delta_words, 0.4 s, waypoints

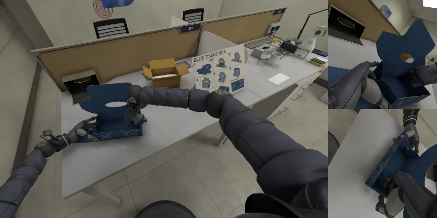R -125 565 407, 41 89 19, -90 43 -7, 11, tips 17 28 107, 18 64 108, 6 44 75, -10 40 66, -21 39 59. L -334 570 381, 94 30 16, 16 2 -99, 90, tips 14 21 119, 23 -125 114, 6 -43 74, -9 -40 66, -20 -39 58. Base. Head -12 48. Camera 607, 0 74 67, 100 0 0

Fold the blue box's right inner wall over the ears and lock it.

R left 3 down 17 tipaway 0 close 1t500502499i499500500m500500499r500499500l500500500 L right 2 down 8 near 1 tipnear 1 tipright 1 close 3t500499501i500503502m500500499r500500500l499500500 B500500500 E499500
